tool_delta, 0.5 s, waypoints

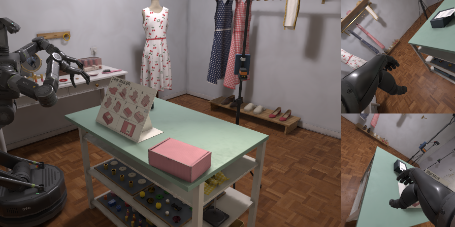R -581 514 1798, 19 98 8, 90 -20 40, 64, tips 15 7 124, 22 86 125, 4 86 125, -13 86 122, -28 89 109. L -715 512 2128, 20 98 8, -91 21 -37, 67, tips 15 -6 125, 21 -88 125, 4 -88 125, -13 -89 122, -27 -89 109. Base. Camera 1516, 0 37 93, 100 0 0

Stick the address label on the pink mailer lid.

R495561512488495516487t500507500i499493500m500493500r500493500l500493500 L500500500500500500501t500499500i500500500m500500500r500500500l500499500 B500500500
